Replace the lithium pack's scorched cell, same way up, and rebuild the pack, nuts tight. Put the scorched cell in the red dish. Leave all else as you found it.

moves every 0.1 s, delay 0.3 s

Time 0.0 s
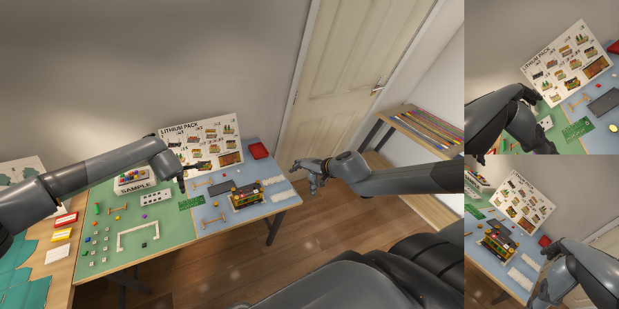C547 R569649357499600499460500592096t517487622i529606624m506607625r482607621e617539283 L450647360501600501539500408096t517513622i529394623m506393625r482393621e404568273

hold
B503500494
B510500479
B518499460
R501502502 L501501503 B523499446
L503502505 B525499444
B523499451
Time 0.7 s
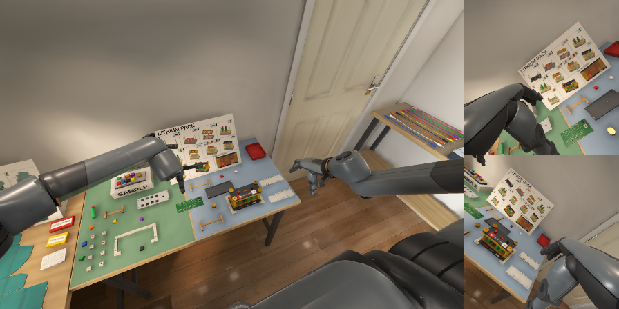C546 R569648358499600500460500592096t517487622i529606623m506607625r482607621e617540286 L450647361501600501539501408096t517513622i529394623m506393625r482393621e404568272

B516499465
L499498496 B508500485
R498496496 L497497494
hold
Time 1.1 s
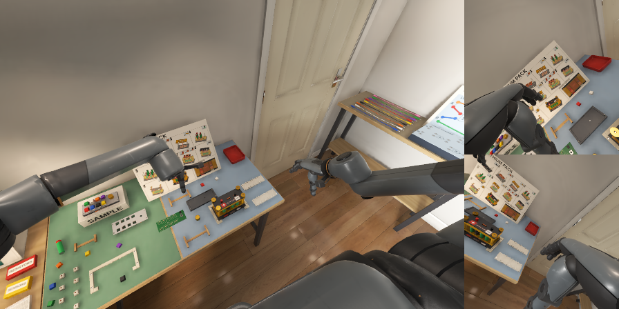C547 R569649356499600499460501592096t517487622i529606623m506607625r482607621e616539282 L451648360500600500539500408096t517513622i529394623m506393625r482393621e404568269

hold
L500501501
hold
hold
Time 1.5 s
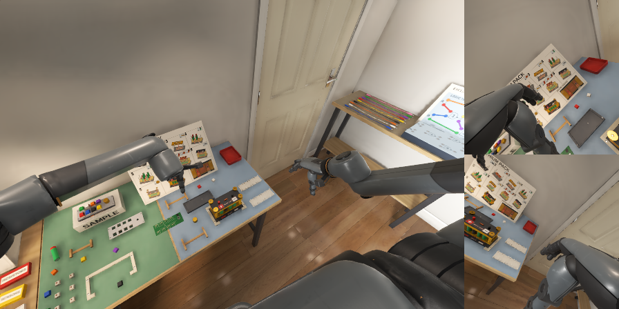C547 R569648358499600500460500592096t517487622i529606623m506607625r482607621e617540284 L450647360500600501539501408096t517513622i529394623m506393625r482393621e404568274

hold
hold
R499499498
hold
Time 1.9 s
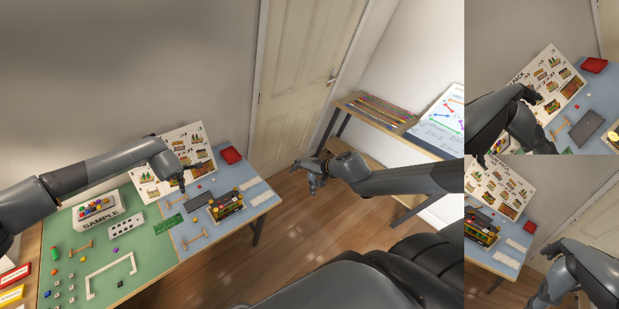C547 R569649357499600499460500592096t517487622i529606623m506607625r482607621e617539282 L450648360500600501539500408096t517513622i529394623m506393625r482393621e404568272

Lm500505500r500501500
Lm500529496r502518501
Lm500553478r504548490
Li500501500m500553461r505562462
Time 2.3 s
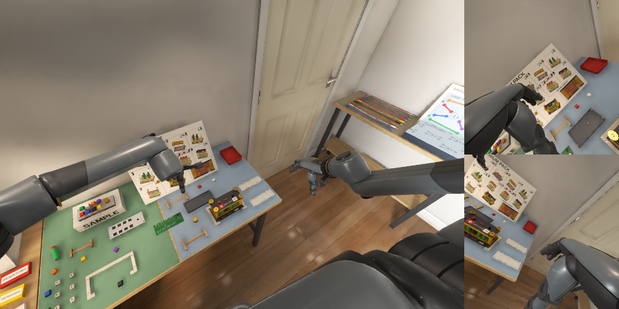C547 R569649357499600499460500592096t517487622i529606623m506607625r482607621e617540283 L451647360501600501539501408096t517513622i529394623m506393625r482393621e404568273

Lm500532456r503546450
Lm500512471r501519460
hold
Lr500501493
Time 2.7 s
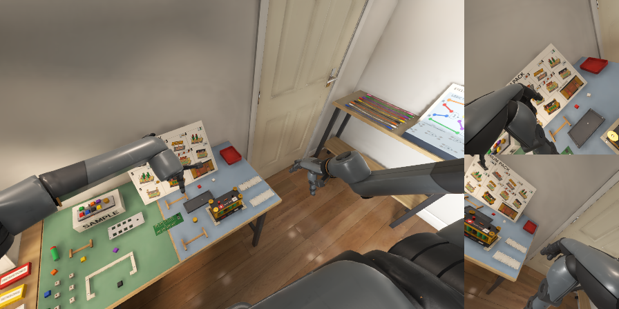C547 R569649357499600499460500592096t517487622i529606623m506607625r482607621e617539283 L450647360500600501539500408074t517513622i529395624m506450595r487452598e404568273

Lr500500496
Rm500495500r500499500
Rm500471496r502482501
Rm500447478r504452490
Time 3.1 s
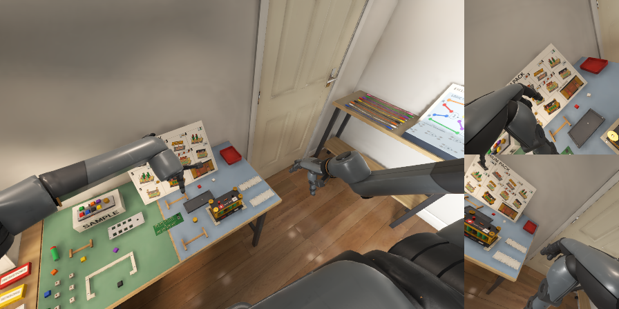C547 R569649357499600499460500592096t517487622i529606623m506607625r482607621e617539283 L450647360500600501539500408071t517513622i529395624m506456575r487461569e404568273

Ri500499500m500447461r505438462
Rm500467456r503456450
Rr501482462
Rr500497480
